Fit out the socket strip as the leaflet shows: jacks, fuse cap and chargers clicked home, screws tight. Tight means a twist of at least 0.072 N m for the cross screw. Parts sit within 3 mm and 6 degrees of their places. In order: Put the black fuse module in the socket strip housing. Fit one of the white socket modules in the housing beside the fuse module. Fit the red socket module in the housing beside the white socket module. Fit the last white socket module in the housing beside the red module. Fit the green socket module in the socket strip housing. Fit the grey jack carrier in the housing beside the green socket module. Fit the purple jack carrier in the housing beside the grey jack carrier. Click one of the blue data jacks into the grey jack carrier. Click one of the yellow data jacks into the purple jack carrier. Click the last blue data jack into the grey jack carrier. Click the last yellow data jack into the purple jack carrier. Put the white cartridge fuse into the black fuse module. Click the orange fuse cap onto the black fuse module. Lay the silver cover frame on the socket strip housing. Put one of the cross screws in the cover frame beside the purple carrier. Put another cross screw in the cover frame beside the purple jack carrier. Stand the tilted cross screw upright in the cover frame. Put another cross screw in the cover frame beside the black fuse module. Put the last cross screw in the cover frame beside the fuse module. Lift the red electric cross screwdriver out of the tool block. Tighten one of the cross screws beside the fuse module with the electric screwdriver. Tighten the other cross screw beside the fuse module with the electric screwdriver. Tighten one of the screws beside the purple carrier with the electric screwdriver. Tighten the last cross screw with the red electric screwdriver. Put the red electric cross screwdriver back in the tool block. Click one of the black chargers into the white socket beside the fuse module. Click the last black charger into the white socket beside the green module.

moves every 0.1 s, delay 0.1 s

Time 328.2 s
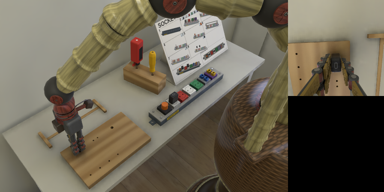C546 R442706386500600500431500573024e518564387

hold
R501496499
R501489499
R501481500
R501475500
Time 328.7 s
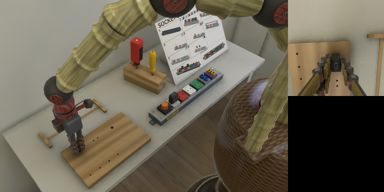C546 R442704386500600500431500573023e519563387

R504473501
R510476506
R518482513
R530487521
R538490528
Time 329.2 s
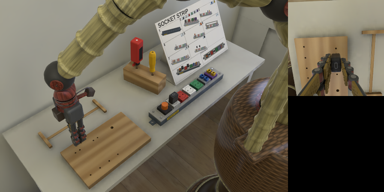C546 R445693389499600500431500572023e524553389

R544493532
R544495533
R544497533
R544498532
R544498532
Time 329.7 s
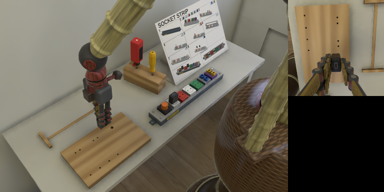C546 R469690407499600499431500573023e539540400

R545498532
R545498533
R545498533
R544498533501500499500
R544499532
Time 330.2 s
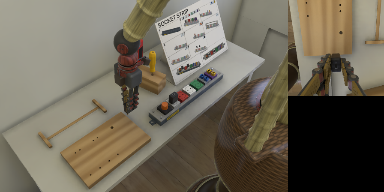C546 R493690425499600499431500573023e551534409

R544499532
R545498532
R545498532
R545498532
R546499531
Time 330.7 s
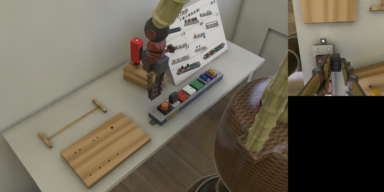C546 R516690443499600499431500572023e563530419

R546499531
R547499529
R547498526
R545499519
R541501512
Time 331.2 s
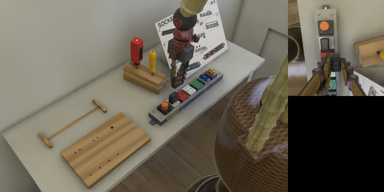C546 R541690458499600499431500572023e576527427

R531506505
R520509502
R509506501501500499500
hold
hold
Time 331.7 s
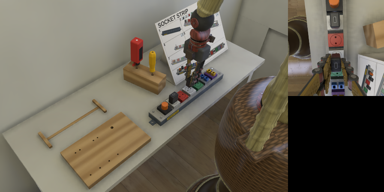C546 R552694460500600500431500573023e578528430

hold
R502499500
R502501500
R501503501
R501503501500501499500
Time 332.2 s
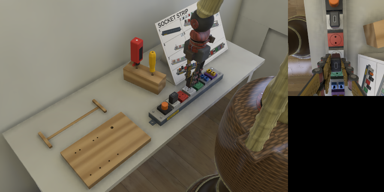C546 R553694460500600500431500573023e578529430

R501503500
R501502499
R501503499
R501503499
R501504500
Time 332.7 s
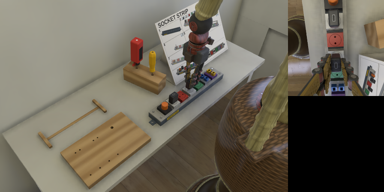C546 R552697461501600500432501573023e576531432

R501504500
R502504499
R502505499
R502506499
R501506499
